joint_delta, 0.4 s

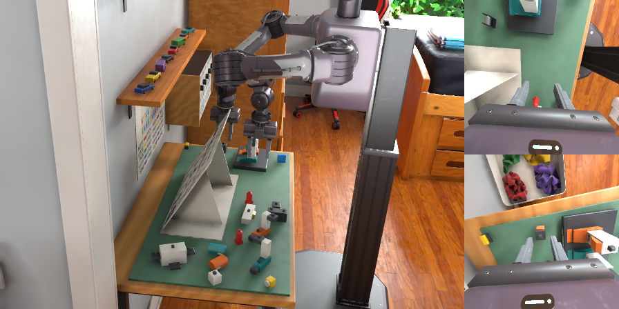R joints 83 37 -115 90 -62 -6 54, 470 -191 79, -1 0 -100, -100 1 1, 36. L joints 88 20 -113 121 -70 -14 102, 297 49 139, 0 0 -100, -100 -5 0, 51. Torso joints 739. Base. Camera 94 1689 954, 16 -88 -45, -98 -20 4

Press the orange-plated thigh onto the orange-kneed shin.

R492502499492512497495500 L500500500499500500500500 B500500500
